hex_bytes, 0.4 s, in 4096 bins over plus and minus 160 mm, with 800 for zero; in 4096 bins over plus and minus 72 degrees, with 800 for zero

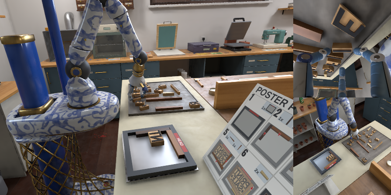R -86 407 1026, -18 93 32, -98 -19 -2, 68, tips 0 -42 147, 36 21 147, -36 21 146. Base. Camera 452, -2 39 92, 100 4 0

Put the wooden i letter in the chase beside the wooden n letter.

8117F583D800800800A8E80083E7F67C67E37F782A7D9801800800800
